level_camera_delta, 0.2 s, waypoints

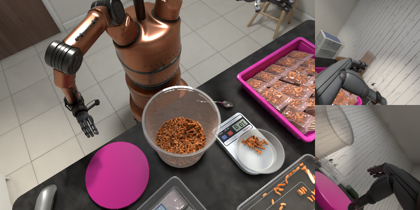R -328 771 318, 50 45 -74, 24 -90 -37, 81, tips 13 -11 103, 18 89 104, 4 89 106, -11 90 102. L 316 415 559, 16 3 -99, -99 0 -16, 81, tips 13 10 103, 18 -89 104, 3 -89 105, -11 -90 102. Camera 866, -8 87 49, 100 9 0

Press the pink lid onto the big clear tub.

R497545504499509499500t500501501i500500500m500500500r500500500 L501501500500500500500
